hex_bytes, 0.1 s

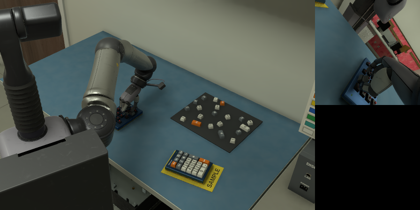R -102 959 1147, -9 99 -9, -66 -13 -74, 6, tips 14 26 87, 15 54 91, 5 37 62, -9 34 55. Base. Camera 1787, 1 62 78, 100 -1 0

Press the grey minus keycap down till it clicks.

8048067C2800800800DCC8017F180A800800800800800800800800800800800800
